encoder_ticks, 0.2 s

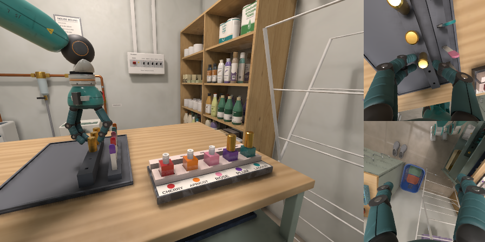R joints 156 -13 116 111 50 98 27, 329 -270 377, 0 0 -100, 0 100 0, 126, tips 0 -75 146, 12 74 147, -12 74 147. L joints 59 118 -77 110 -73 61 -42, 285 552 80, 0 0 -100, 69 -72 0, 31, tips 0 25 145, 12 -23 147, -12 -23 146. Torso joints 482. Base. Head 45 14. Camera 174 67 238, 68 69 -25, 71 -70 0
3821,1895,3369,3316,2613,3166,2350,126,0,-75,146,12,74,147,-12,74,147,2717,3387,1168,3296,1212,2738,1568,31,0,25,145,12,-23,147,-12,-23,146,482,0,0,2048,2564,2211

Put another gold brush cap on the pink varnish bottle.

3821,1895,3369,3316,2613,3166,2350,126,0,-75,146,12,74,147,-12,74,147,2709,3380,1162,3295,1205,2724,1573,31,0,25,145,12,-24,147,-12,-23,146,482,0,0,2048,2563,2211
